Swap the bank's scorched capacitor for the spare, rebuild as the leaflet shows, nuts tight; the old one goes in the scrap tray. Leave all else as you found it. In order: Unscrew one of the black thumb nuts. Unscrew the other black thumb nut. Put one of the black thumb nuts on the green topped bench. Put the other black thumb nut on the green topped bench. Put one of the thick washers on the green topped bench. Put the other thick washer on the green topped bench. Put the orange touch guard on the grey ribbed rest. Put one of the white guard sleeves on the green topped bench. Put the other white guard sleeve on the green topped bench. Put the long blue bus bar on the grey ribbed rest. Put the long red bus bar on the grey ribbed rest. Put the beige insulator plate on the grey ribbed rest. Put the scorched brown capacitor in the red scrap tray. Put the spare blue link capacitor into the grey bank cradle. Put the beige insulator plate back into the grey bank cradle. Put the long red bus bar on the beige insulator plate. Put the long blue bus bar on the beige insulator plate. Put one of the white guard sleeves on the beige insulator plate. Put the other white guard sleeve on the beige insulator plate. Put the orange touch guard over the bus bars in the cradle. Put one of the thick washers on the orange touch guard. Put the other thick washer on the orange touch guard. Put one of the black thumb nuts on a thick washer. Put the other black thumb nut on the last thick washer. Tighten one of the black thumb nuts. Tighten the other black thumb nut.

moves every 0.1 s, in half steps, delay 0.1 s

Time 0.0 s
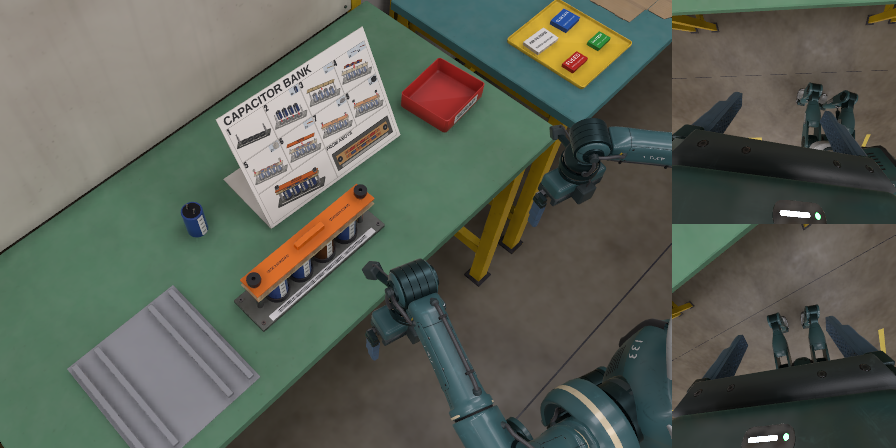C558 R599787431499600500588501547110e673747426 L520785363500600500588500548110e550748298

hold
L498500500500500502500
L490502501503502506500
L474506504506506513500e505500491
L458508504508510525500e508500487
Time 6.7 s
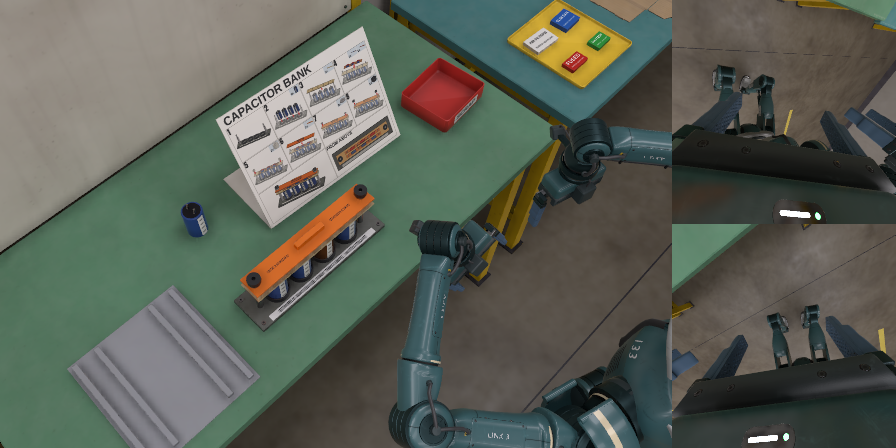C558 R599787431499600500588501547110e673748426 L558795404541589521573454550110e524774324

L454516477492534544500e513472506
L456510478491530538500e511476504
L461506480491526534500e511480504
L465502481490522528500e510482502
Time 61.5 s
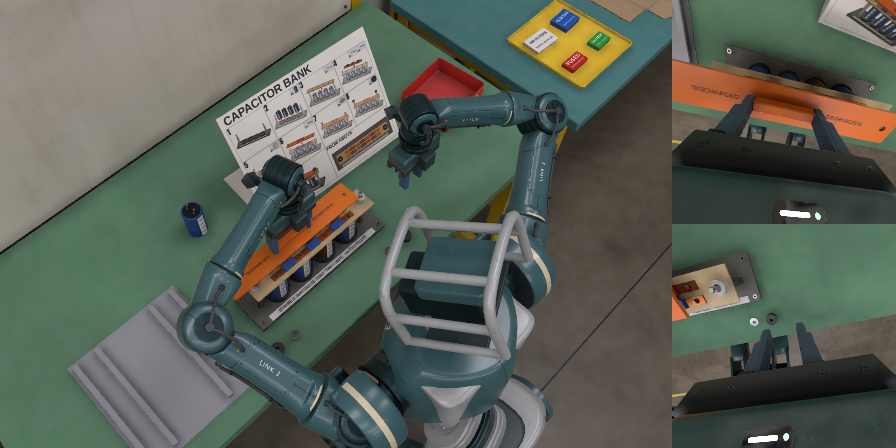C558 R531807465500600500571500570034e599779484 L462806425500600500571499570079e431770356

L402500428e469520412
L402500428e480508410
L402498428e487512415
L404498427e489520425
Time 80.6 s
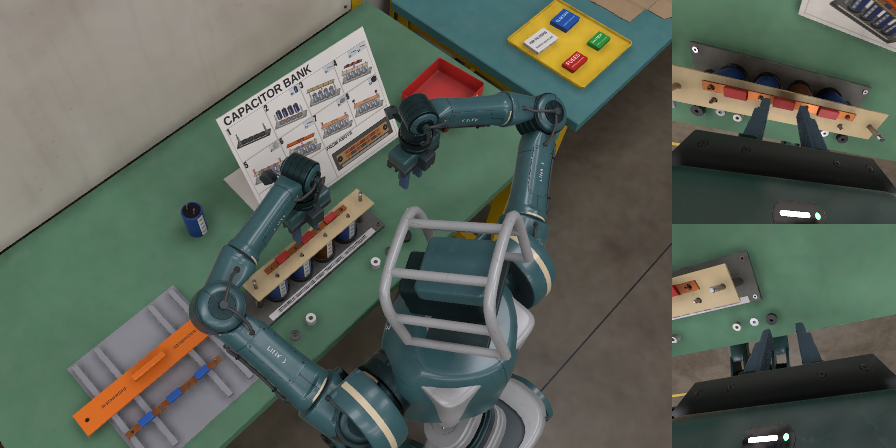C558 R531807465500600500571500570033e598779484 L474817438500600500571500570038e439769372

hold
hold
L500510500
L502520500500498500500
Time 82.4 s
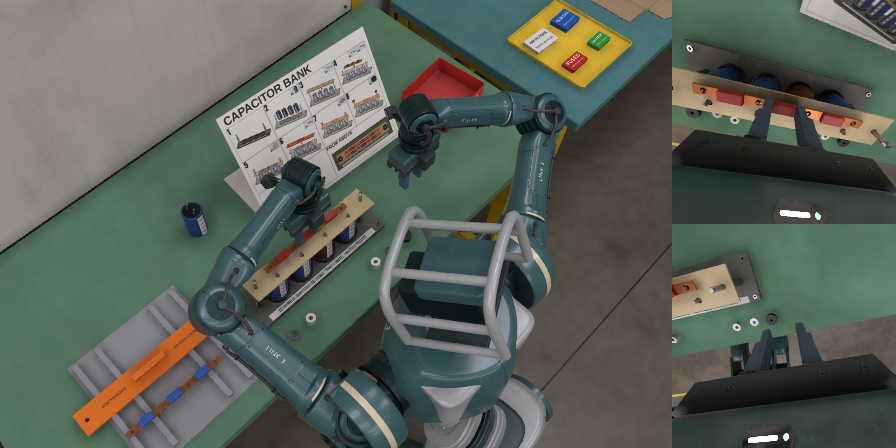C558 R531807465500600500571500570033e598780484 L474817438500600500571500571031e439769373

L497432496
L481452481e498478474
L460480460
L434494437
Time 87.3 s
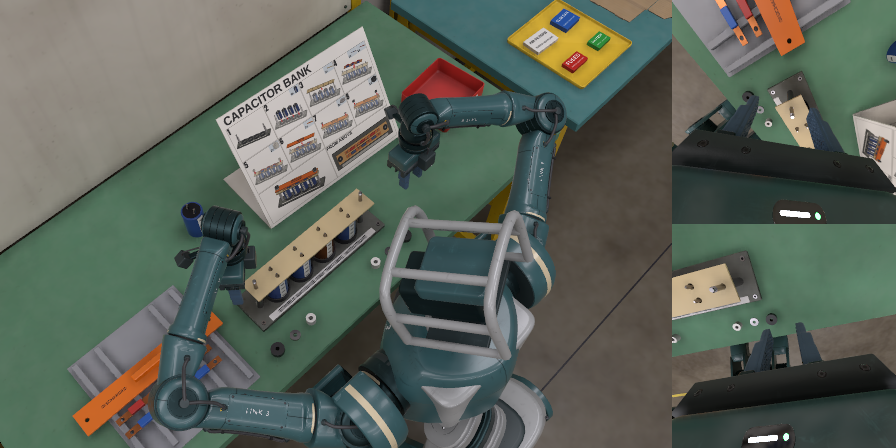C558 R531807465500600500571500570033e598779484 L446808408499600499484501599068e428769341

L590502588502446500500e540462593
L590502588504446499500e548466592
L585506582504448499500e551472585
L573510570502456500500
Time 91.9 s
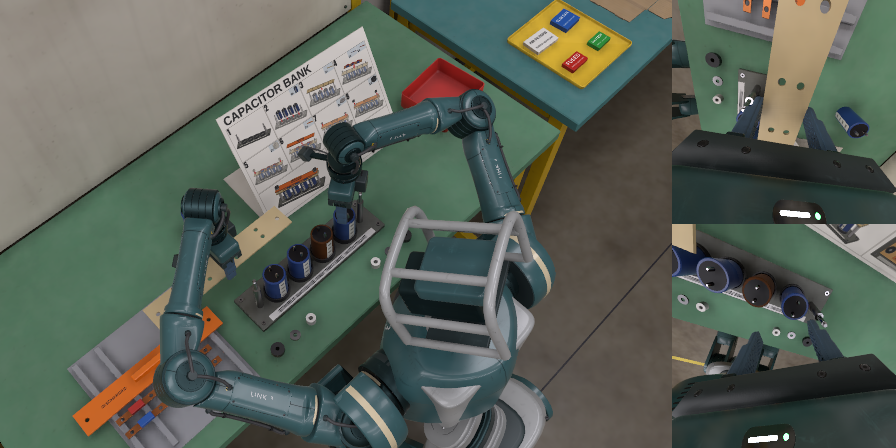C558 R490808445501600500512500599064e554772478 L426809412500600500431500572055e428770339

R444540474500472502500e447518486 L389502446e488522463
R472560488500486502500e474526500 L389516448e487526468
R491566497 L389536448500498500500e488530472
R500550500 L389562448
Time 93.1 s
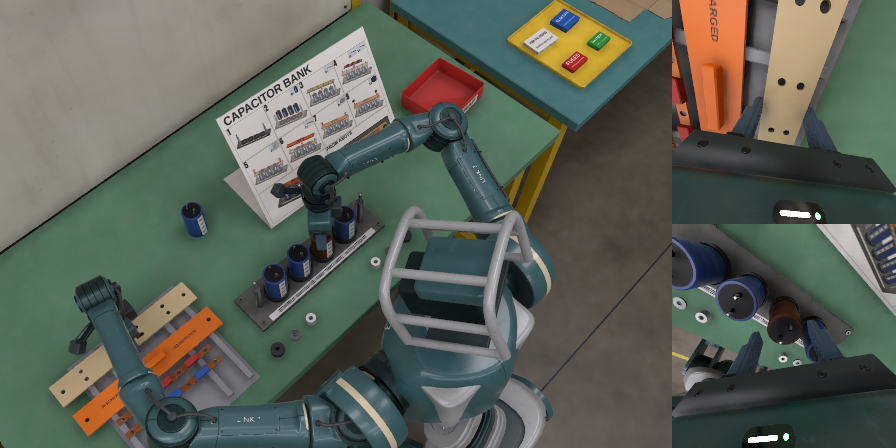C558 R482823441500600500500500600064e547780478 L378845388500600500430500572055e421790327

L502506500
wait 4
R498500500
hold
hold
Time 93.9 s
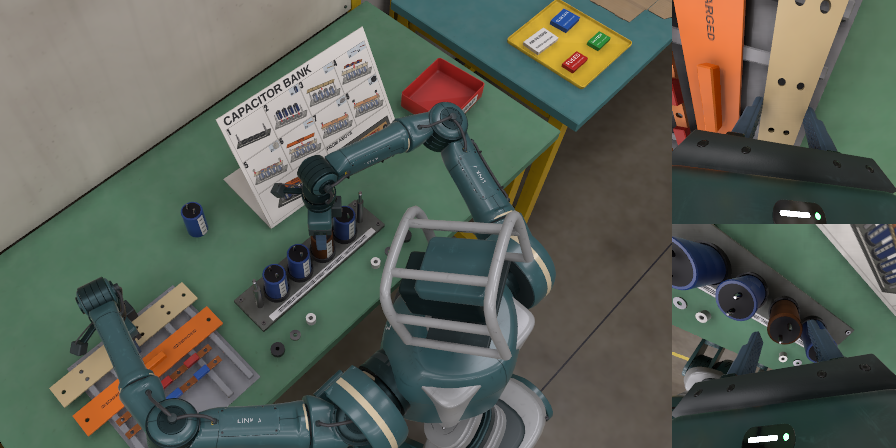C558 R482823441500600500500500600064e546780478 L378845388499600500430499572055e421790327

R498518502
R498536502
R500538502
R500530502
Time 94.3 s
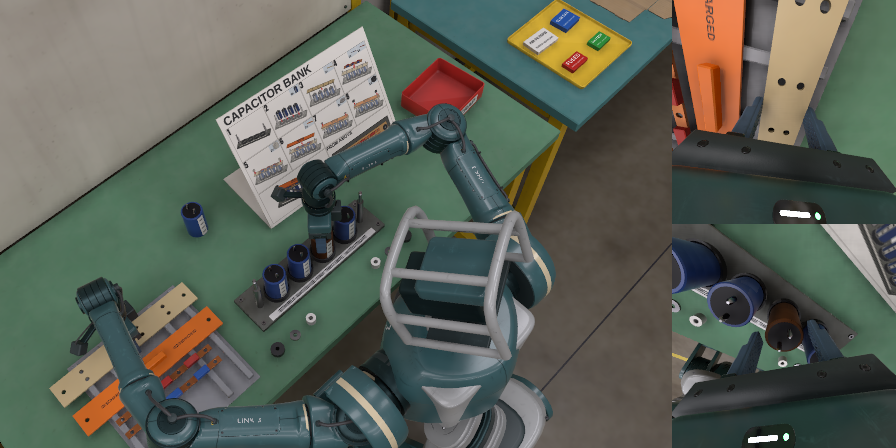C558 R482829442500600500500500600064e546783479 L378845388499600500430499572055e421790327

R500516500
R498506500
hold
R500500500500500500460
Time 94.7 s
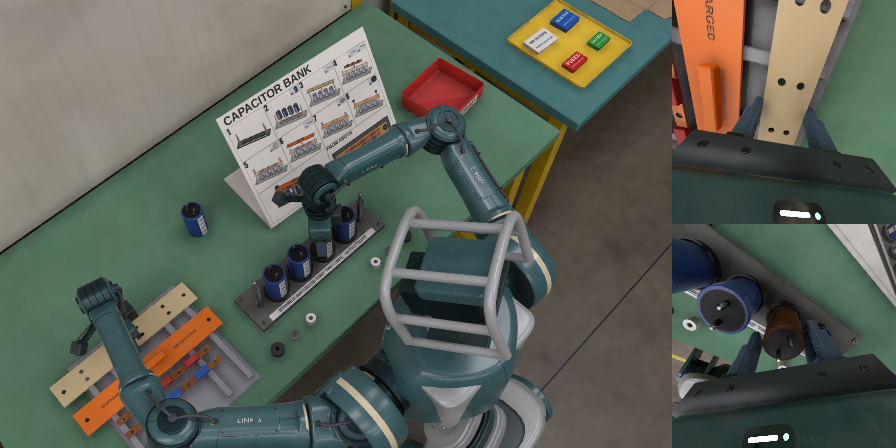C558 R481831442500600500500500600064e546784480 L378845388499600500430499572055e421790327

R500500500500500500460
R500500500500500500460
R500500500500500500460
R500500500500500500490
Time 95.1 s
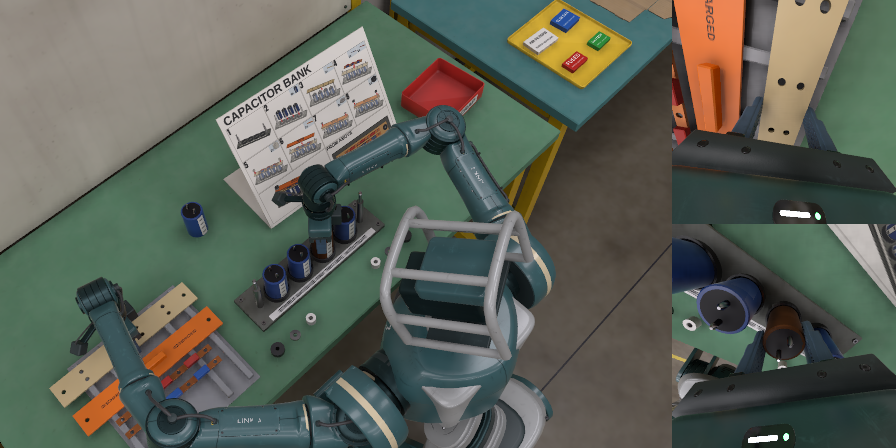C558 R482831442500600500500500600050e546784480 L378845388499600500430499572055e421790327

R500500500500500500490
R500500500500500500490
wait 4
L500500500500500500500
hold
hold
hold
L500500500500500500513
hold
hold
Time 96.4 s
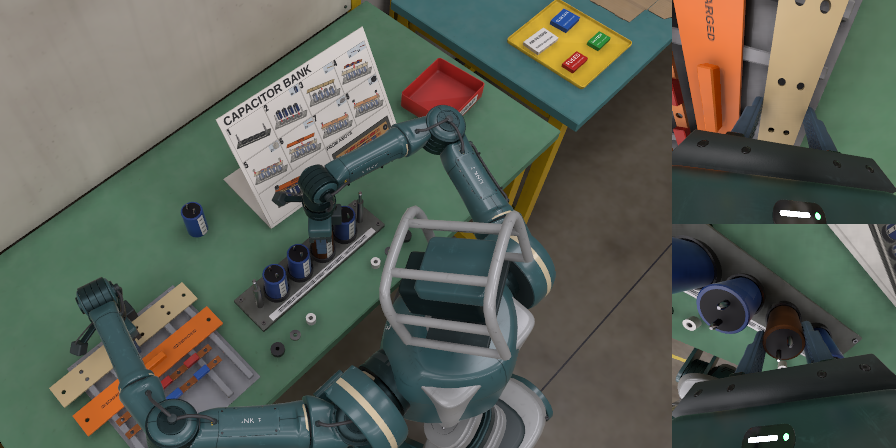C558 R482831442500600500500500600050e546784480 L378845388499600501430499572065e421790327

hold
R500492500
R500472500 L502496500500500498500
R498446500 L502486500
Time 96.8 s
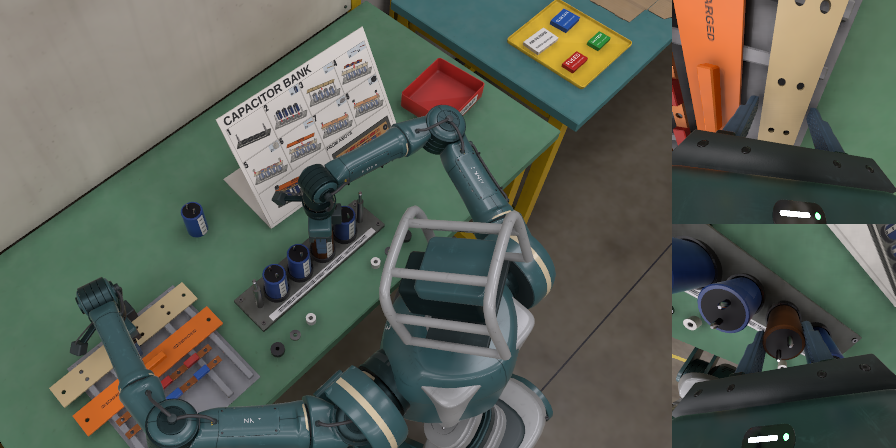C558 R482829442500600500500500600050e546783479 L378844388500600500430499572068e421790327

R498418500 L500472500
R500404500 L500462502
R500398500 L500454502
R505404505e503454477 L502448502
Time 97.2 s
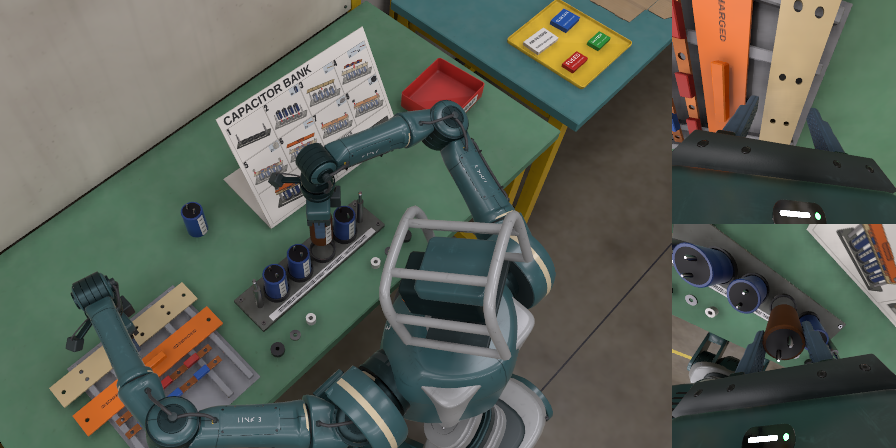C558 R482809442500600500500500600050e546774476 L378837389500600501430499572068e421788328

R513420516500504500500e518452483 L505446505500502500500
R528444536500512500500e540458496 L508448513500506500500
R548472566500520500500e563482519 L514450524498508500500
R566492587500528500500e580506533 L519456536498512498500
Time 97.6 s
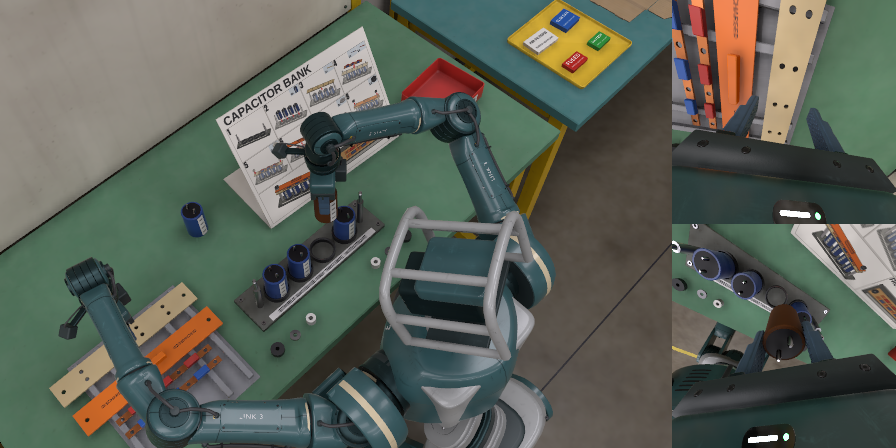C558 R488796450500600500508500600050e554766475 L380825391500600500433500574068e422783331

R575500598500530500500e590510533 L525466545500516500500
R578498600500530498500e594502522 L530476550500518500500
R578498600500532498500e589504515 L534488554500520500500
R578500600500532500500e579516514 L535498557500520500500
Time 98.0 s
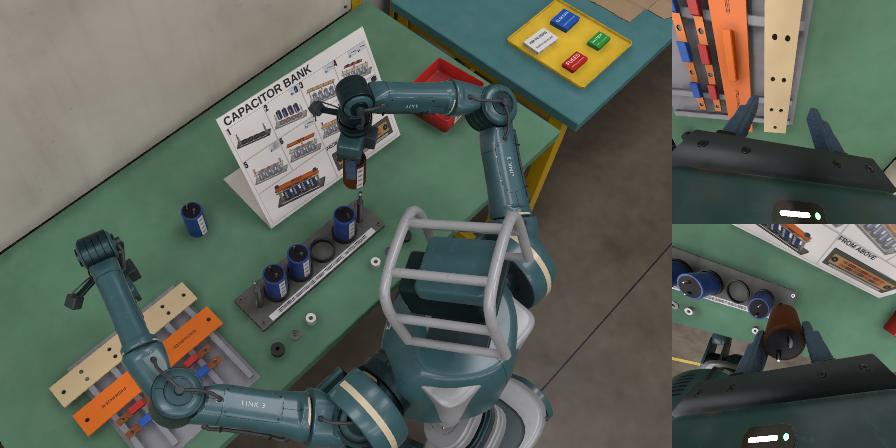C558 R504796472500600500531500595050e574768481 L386819402500600500444500583068e423780339

R576500600500532500500e572518509 L533500560500520500500
R578498600502532500500e569506500 L533500558500522500500
R578498600502530500500e561508499 L535500555500522500500
R576498600500530500500e549514501 L535500557502520498500
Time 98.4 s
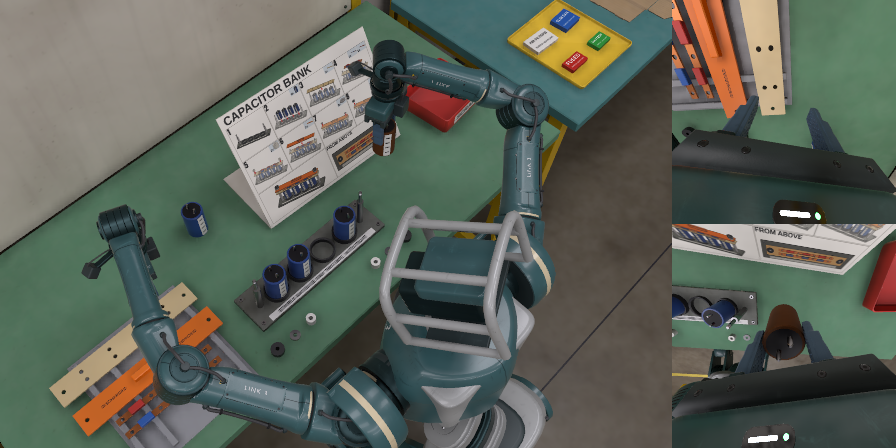C558 R521796495499600500553500585050e590771482 L393819415500600500458500591068e425779349

R576500602500532498500e536516501 L535502559502520498500
R576504602502532498500e530516500 L533502558500520500500
R578514600502530500500e527518502 L532500554500520500500
R576534600502530500500e525524504 L530500550500520500500
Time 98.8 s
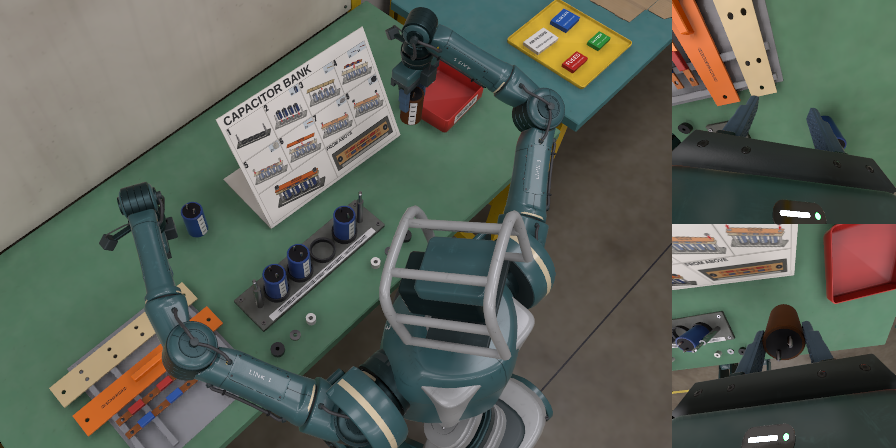C558 R538798517500600500572501570050e597775483 L401819428500600500472500596068e428779360

R573566598502532500500e524536509 L525500543500516500500
R566580589500528500500e519536507 L519500534500512500500
R550568565500520500500 L513500522500508500500
R528542540502512500500 L508500513502504500500
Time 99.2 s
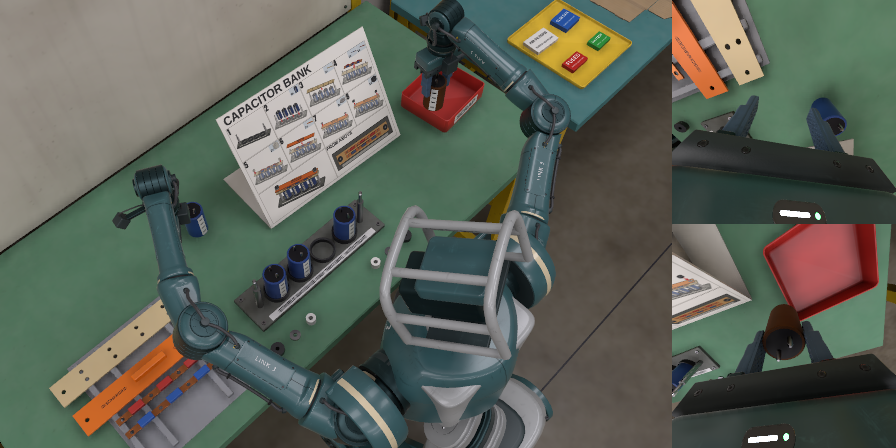C558 R553813536499600499585501553050e601782484 L405819436500600500482501598068e431779367

R511518517
R501504504
hold
hold
hold
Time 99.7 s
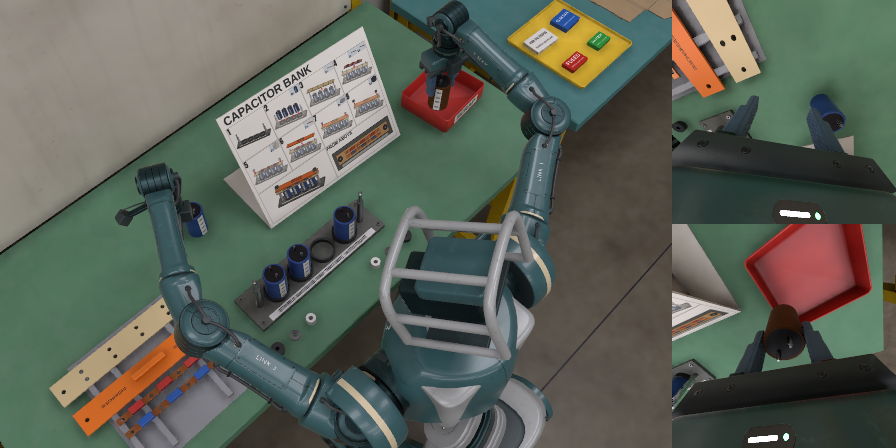C558 R554816538500600500585500552050e602783484 L406819436500600500483500598068e431779367

hold
hold
R498498498
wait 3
B502499500
B508493498
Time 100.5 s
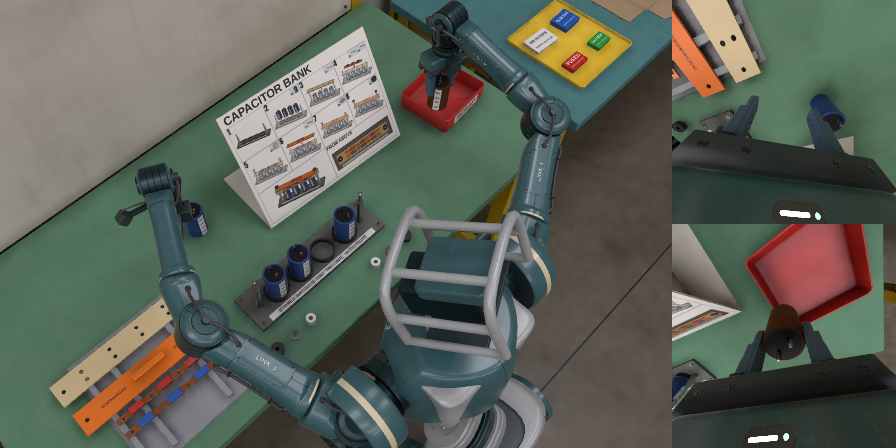C558 R554816538500600500585500552050e602783485 L405819436500600500483500598068e431779368

B516484495
B523477493
B526474492
L500500500 B525476493
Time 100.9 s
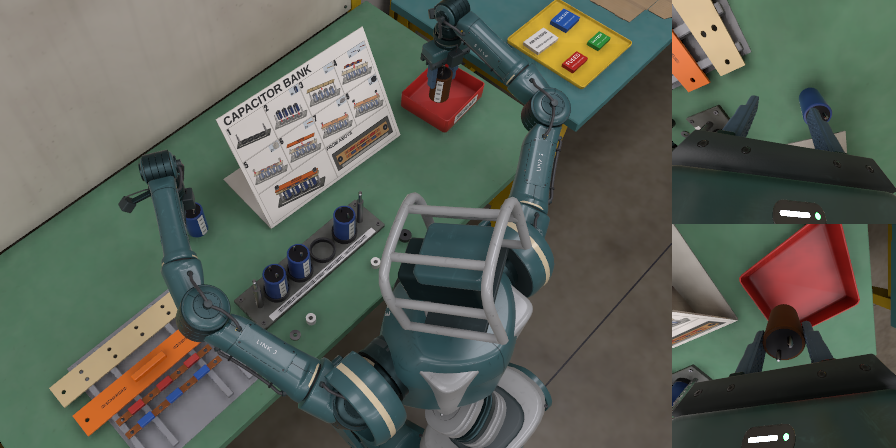C558 R557816549499600500586500551050e604783496 L407819449500600500484500599068e432779382

B519483495
R500496498 B509492497
hold
hold
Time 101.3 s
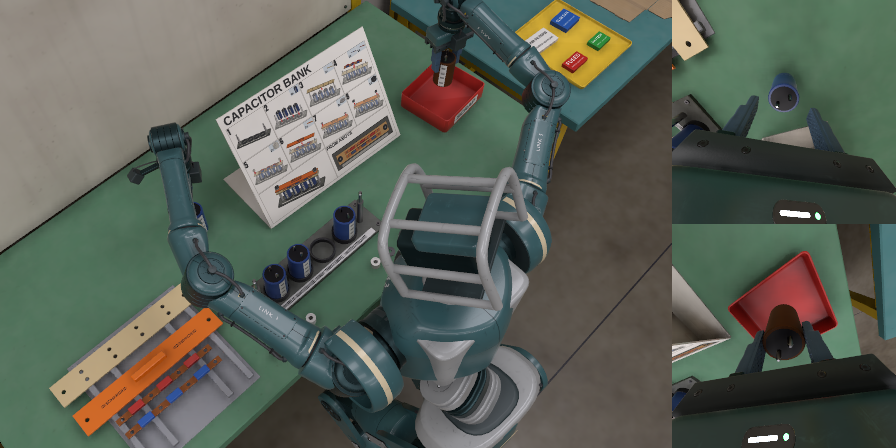C558 R559816558500600499587501549050e605783503 L408820461500600500485500599068e432779391

hold
hold
hold
R500512500
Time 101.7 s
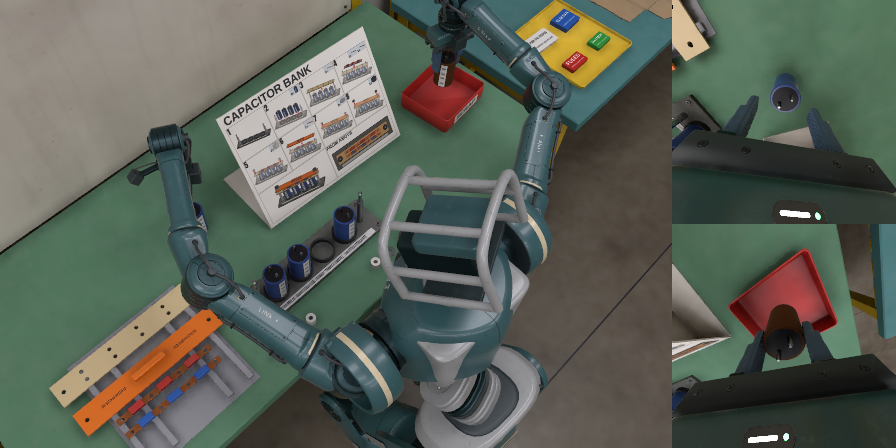C558 R559815557500600500587500549050e605783502 L408819460500600500485500599068e432779390

R500528500
R500550500
R500564498
R500560498
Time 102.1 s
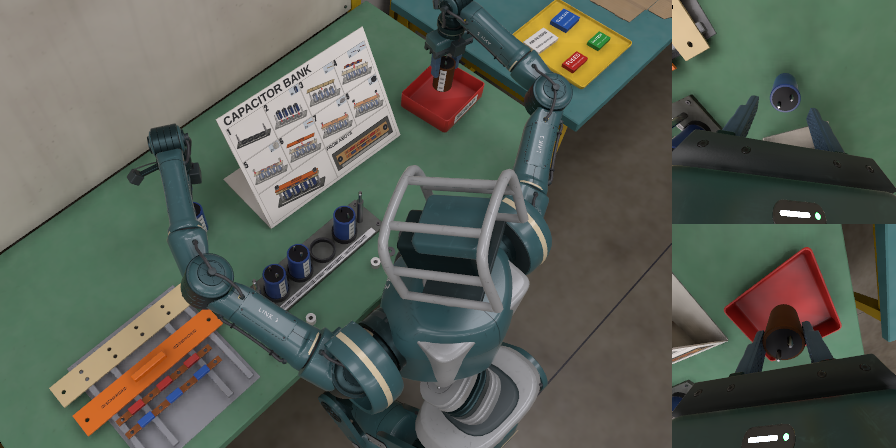C558 R559824558500600500587500549050e608788503 L408819460500600500485500599068e432779390

R502546500
R500530500
R500520500
hold
